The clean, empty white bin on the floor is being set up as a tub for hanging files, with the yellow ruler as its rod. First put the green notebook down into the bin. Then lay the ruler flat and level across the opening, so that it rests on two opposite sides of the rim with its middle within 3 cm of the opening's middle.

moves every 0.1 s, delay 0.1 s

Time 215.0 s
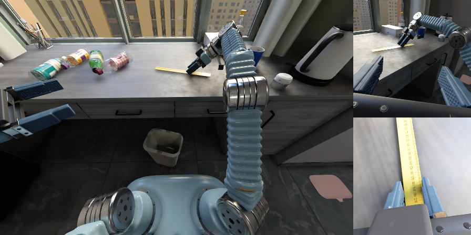C549 R514579399435574516523499597033e545549311 L435544304575507566565511425094e433548197

R476474456502500500500e491465451
R473478450502500499500e493467446
R472482447e499470444
R472485445501499500500e506474445
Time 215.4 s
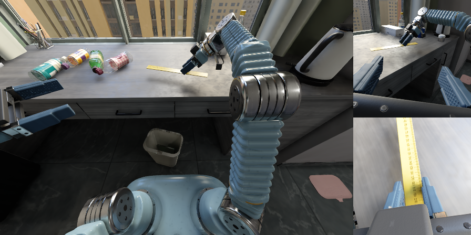C549 R504571382435574518523496597033e543536292 L435544304575507566565511425094e433548198

R472489444501498501500e513478447
R472493444501498501500e519483450
R473498444501498501500e526488454
R473501443500497501500e532492459
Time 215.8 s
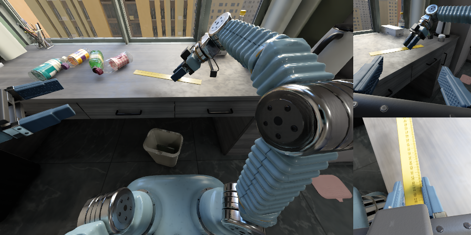C549 R494569362434573518522495597033e550529273 L435544304575507566565511425094e433548198

R474507443499497502500e537496467
R474511443499497503500e541500475
R475519445499497503500
R476525447498496503500
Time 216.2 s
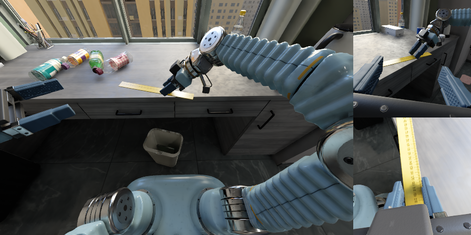C549 R485573341431571516519496598033e565529263 L435544304575507566565511425094e433548198

R478533453
R480539459497498502500
R482546466497499501500
R484551473496499501500
